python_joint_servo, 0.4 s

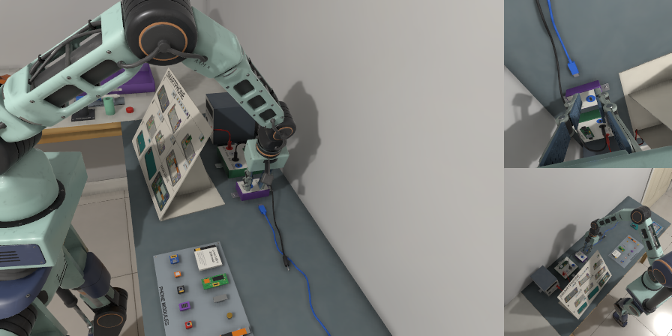R joints 13 50 31 97 -3 37 -87, 531 193 78, -4 37 -93, -99 -14 -1, 30. Torso joints 439. Base. Camera 363 -549 702, 16 78 -60, 99 -14 8
arm.servo_j([0.224, 0.871, 0.550, 1.693, -0.054, 0.646, -1.524])
arm.gripper.move(0.030)
torso.move(0.439)
base.move(0.000, 0.000, 0.000)

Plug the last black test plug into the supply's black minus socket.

arm.servo_j([0.219, 0.817, 0.379, 1.662, -0.171, 0.705, -1.466])
